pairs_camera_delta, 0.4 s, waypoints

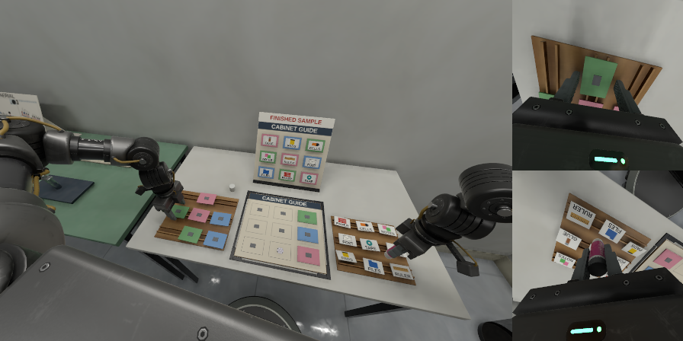R 417 236 510, 0 68 73, -87 35 -34, 25. L -315 157 694, 0 69 73, 18 -71 68, 63. Base. Head 16 47. Camera 637, 0 -68 -73

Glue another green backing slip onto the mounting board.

R: position x=-1 y=+0 z=+0 rotation rx=+0.5 ry=+0.2 rz=-0.1 grip=-25 | L: position x=+0 y=+1 z=+1 rotation rx=+0.2 ry=+0.0 rz=+0.0 grip=-16 | base forward=+0 left=+0 turn_left=+0.0
